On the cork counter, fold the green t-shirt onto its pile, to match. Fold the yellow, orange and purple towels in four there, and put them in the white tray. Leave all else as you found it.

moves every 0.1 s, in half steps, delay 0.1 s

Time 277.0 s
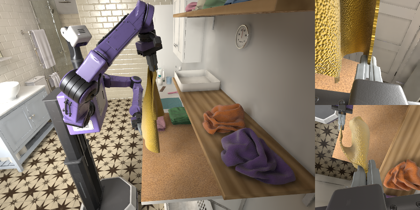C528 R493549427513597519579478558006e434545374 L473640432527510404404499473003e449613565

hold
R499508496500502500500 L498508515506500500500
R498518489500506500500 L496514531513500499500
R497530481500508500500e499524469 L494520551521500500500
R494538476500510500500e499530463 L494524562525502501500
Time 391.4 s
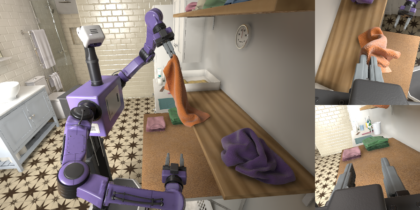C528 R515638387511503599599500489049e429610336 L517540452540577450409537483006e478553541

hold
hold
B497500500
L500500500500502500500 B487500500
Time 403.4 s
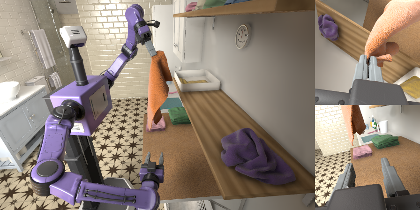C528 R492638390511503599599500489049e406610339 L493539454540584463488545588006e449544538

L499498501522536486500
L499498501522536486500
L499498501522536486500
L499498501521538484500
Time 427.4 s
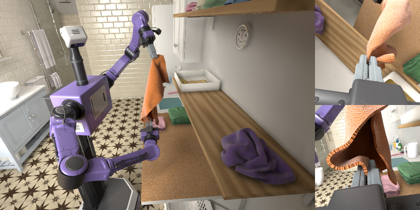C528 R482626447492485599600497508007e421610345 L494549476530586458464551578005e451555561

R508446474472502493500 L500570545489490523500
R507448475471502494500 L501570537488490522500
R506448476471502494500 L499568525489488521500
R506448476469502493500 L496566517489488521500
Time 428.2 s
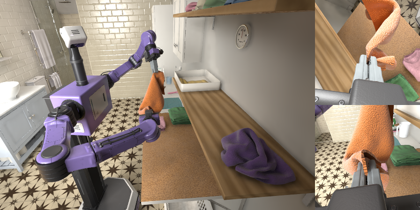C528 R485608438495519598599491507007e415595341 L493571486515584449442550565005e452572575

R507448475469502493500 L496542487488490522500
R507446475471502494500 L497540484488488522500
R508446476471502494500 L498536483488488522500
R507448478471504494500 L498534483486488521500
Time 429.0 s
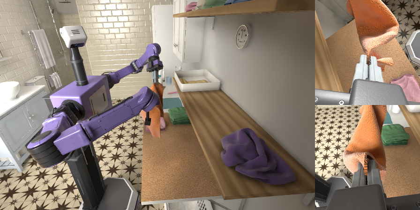C528 R488589429503555583599485507007e416580344 L492586480502577436422541547006e453584578

R506446476471502494500e512456519 L498530483488488519500
R507448478471504494500e512456522 L498532483486490521500
R507448478471504494500e510456523 L497536481488490522500
R507448475469504493500e510454526 L497540481488488522500
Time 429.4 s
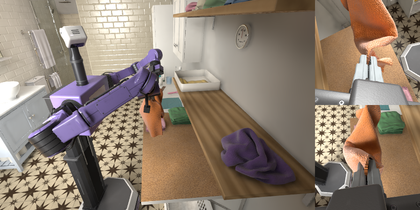C528 R489580425506567574598483508007e417574346 L492591477498572431415535539006e453588579

R507448475469502493500 L497544479488488522500
R506448476471502491500 L496548474486488521500
R507448478472502493500 L493554468486488521500
R507446478472504493500 L493558463488488519500e504540496
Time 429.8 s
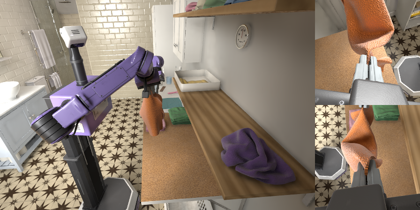C528 R490571421510579560598480510007e419566351 L492599473494566425408526531006e453593580

R506446476471504494500 L491562457488488519500
R506446476469504493500 L491564449486488521500
R507448475469502493500 L489568440486488521500
R507448475469502493500 L488570430488488522500
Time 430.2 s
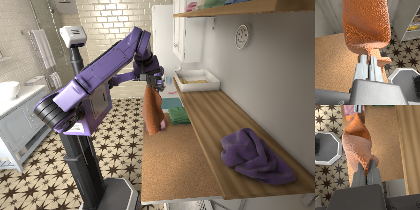C528 R491561416514588545597479511007e420557358 L490609466492559419404517522006e454600579

R507448475469504493500 L487570417486488521500
R506448476472504493500 L488568409486488521500
R505456479475502493500 L489556413488490516500
R505466485480502496500 L490544429491492514500
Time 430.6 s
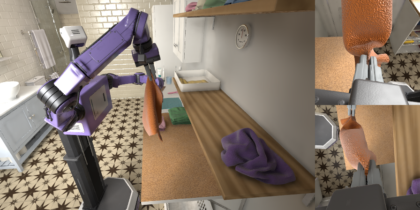C528 R492552412519594528596477514007e420549366 L488622452490551414401506515006e458608573

R503480492 L494524454
hold
R500498500499500499500
hold
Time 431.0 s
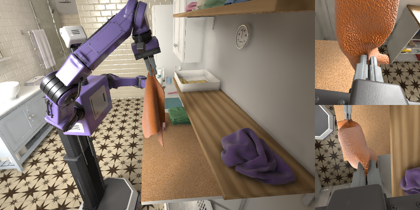C528 R493548410521596519596477515007e421545371 L487628442490546412401500511006e461612568

hold
hold
L500500500501500501540
L500500500501500501540
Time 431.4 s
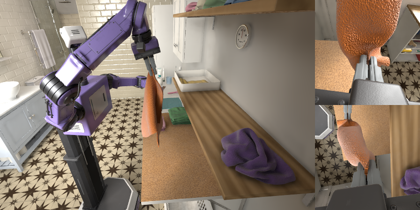C528 R493548410521596519596476515007e421545371 L487627442490546412401500511006e461612568

L500500500500500500532
hold
hold
hold
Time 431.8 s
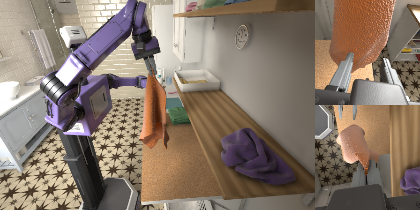C528 R493548410521596519596476515007e421545371 L487628442490547412401500511049e461612567

hold
hold
L498508513496498501500
L499516525491498502500
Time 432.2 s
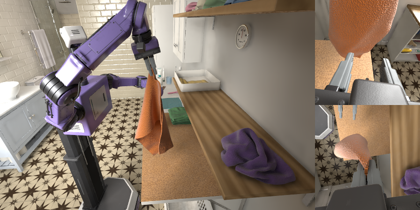C528 R493548410521596519596476515007e421545371 L487628442490547412401500511049e461612568

R499498501 L499528544486498502500
L500532554480498502500
L501538561476496503500
L501538561476496503500
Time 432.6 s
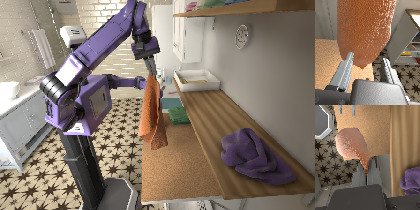C528 R493548410521596519596476515007e420545371 L487632449491538408400500510049e453618576

L501538561476498503500
L500536559476498503500
L500532551477498502500
L499526541483498502500
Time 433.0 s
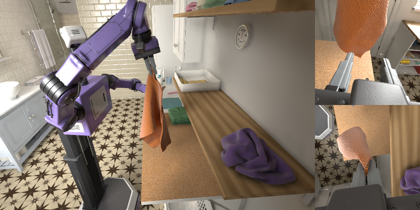C528 R493548410521596519596476515007e420545371 L487638459492525404400500508049e445624582

L500516524
L501506510496500501500
hold
L499500499
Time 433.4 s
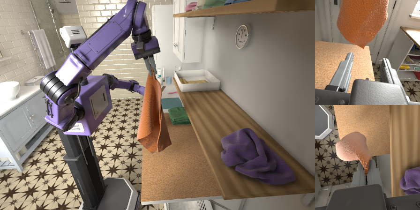C528 R493548410521596519596476515007e420545371 L487642465493518402400500507049e439627584

hold
hold
hold
hold
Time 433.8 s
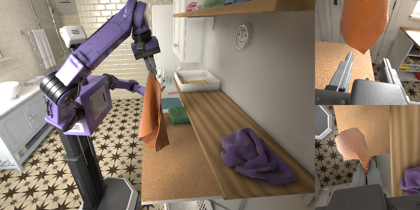C528 R493548410521596519596476515007e420545371 L487642465493518402400499507049e439627584

hold
hold
hold
hold
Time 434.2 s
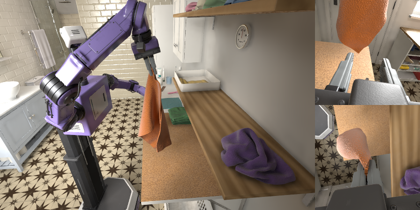C528 R493548410521596519596476515007e420545371 L487642465493518402400499507049e439627584

hold
hold
hold
hold
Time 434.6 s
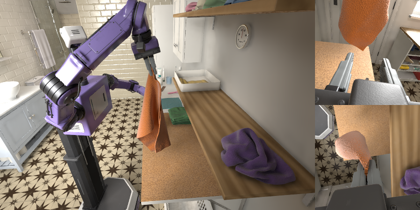C528 R493548410521596519596476515007e420545371 L487642465493518402400499507049e439627584

hold
hold
hold
hold
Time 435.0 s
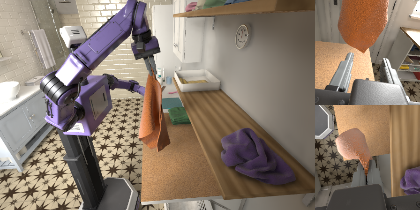C528 R493548410521596519596476515007e420545371 L487642465493518402400499507049e439627584

hold
hold
hold
hold
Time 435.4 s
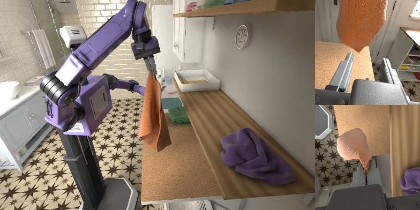C528 R493548410521596519596476515007e420545371 L487642465493518402400499507049e439627584

hold
hold
hold
hold
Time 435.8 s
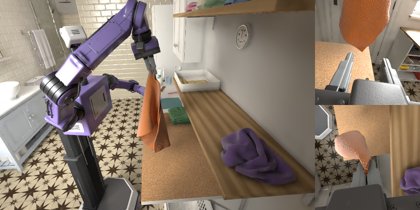C528 R493548410521596519596476515007e420545371 L487642465493518402400499507049e439627584

hold
hold
hold
hold
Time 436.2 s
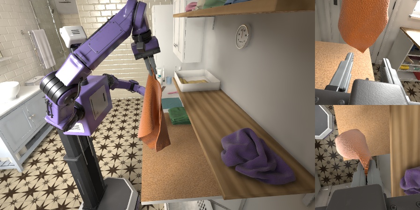C528 R493548410521596519596476515007e420545371 L487642465493518402400499507049e439627584

hold
hold
hold
hold
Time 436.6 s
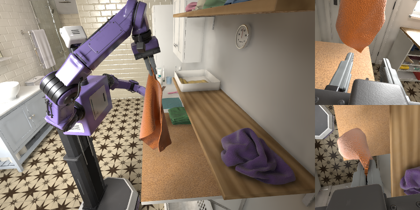C528 R493548410521596519596476515007e420545371 L487642465493518402400499507049e439627584

hold
hold
hold
hold
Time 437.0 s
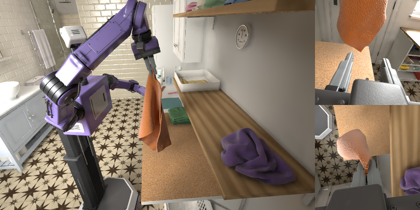C528 R493548410521596519596476515007e420545371 L487642465493518402400499507049e439627584

hold
hold
hold
hold
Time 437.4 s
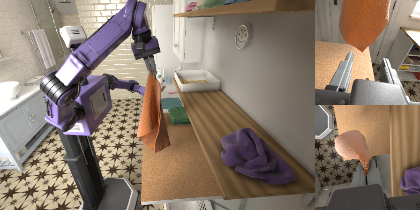C528 R493548410521596519596476515007e420545371 L487642465493518402400499507049e439627584

hold
hold
hold
hold
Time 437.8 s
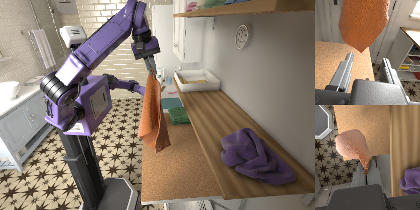C528 R493548410521596519596476515007e420545371 L487642465493518402400499507049e439627584

hold
hold
hold
hold
